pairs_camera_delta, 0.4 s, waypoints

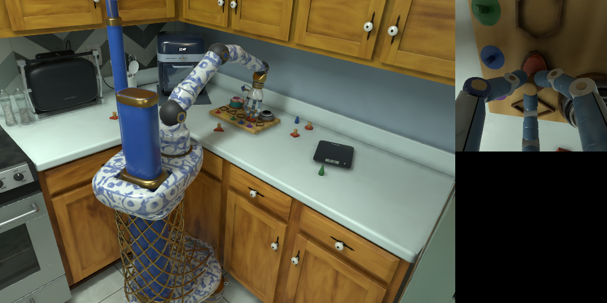R 129 -206 1834, -18 88 44, 94 2 35, 15, tips 0 -14 147, 11 7 146, -17 9 147. Base. Camera 795, 4 -87 -50

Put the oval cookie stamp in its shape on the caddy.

position x=+0 y=-12 z=-6 rotation rx=-0.1 ry=-0.1 rz=+0.1 grip=-14 thumb thumb_x=-1 thumb_y=+8 thumb_z=-3 index index_x=-7 index_y=-3 index_z=-3 middle middle_x=+13 middle_y=-7 middle_z=-6
